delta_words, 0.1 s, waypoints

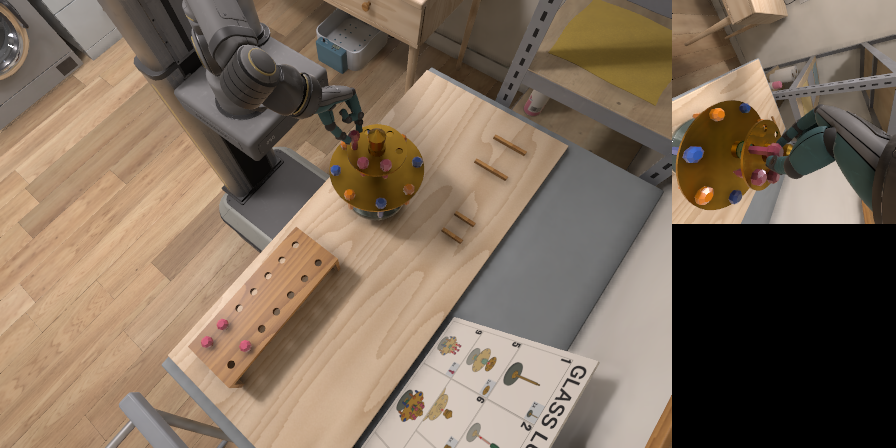R -18 568 403, 36 88 -32, 68 -1 73, 8, tips 13 24 104, 13 53 105, 5 38 53. Base. Camera 804, -8 92 38, 100 8 0

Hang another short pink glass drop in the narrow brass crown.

R left 1 down 27 tipleft 1 close 8t501510498i501492497m500500500 B500501500
